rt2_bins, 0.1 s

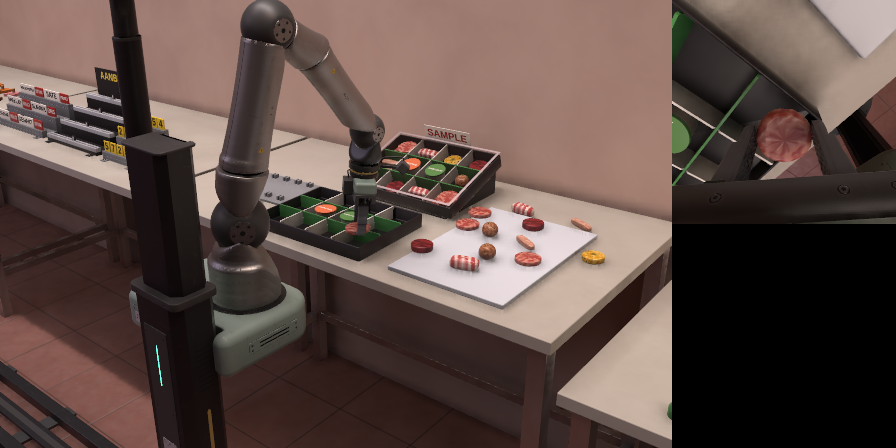R 364 -24 75, -5 7 -100, -67 -75 -2, 52. Base. Camera -831 -1109 762, 66 64 -39, 69 -72 -3

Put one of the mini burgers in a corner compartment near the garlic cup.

0 129 133 125 128 129 126 137 128 128 128
